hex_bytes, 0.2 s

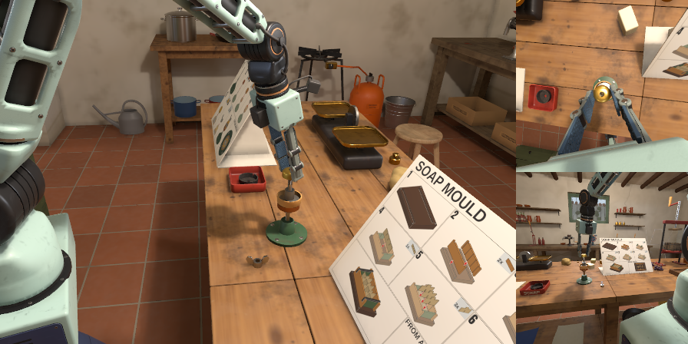R 80 393 760, 25 96 14, 49 0 -87, 37. Camera 577, 1 47 88, 100 -3 0

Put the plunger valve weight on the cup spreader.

7EF80C83C800800800FFF
